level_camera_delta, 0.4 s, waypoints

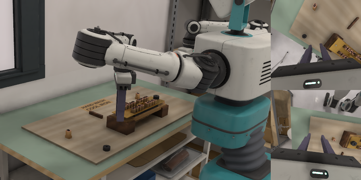R 272 500 1631, 0 100 0, -60 0 -80, 48. L -15 504 1185, 0 100 2, -12 -2 99, 36. Base. Camera 615, 3 32 95, 100 -8 0

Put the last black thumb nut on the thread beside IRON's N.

R499500500500500500500 L465552434498441500500 B500500500
